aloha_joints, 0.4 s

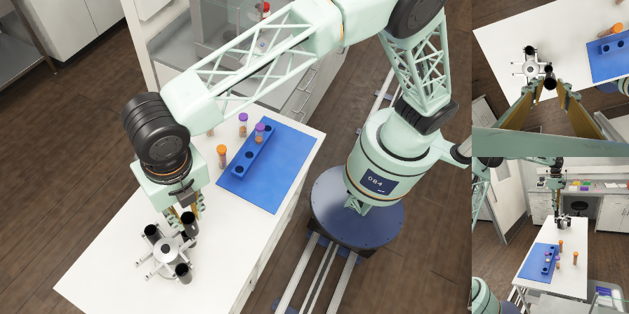R joints 30 35 72 0 75 85, 778 -432 256, -2 1 -100, -91 42 2, 36. Torso joints 6. Base. Camera 992 -169 982, -48 -28 -83, -51 86 0
[0.524, 0.605, 1.250, 0.000, 1.306, 1.482, 0.20, 0.006, 0.000, 0.000, 0.000]

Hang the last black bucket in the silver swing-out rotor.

[0.515, 0.785, 0.904, -0.003, 1.453, 1.394, 0.15, 0.006, 0.000, 0.000, 0.000]
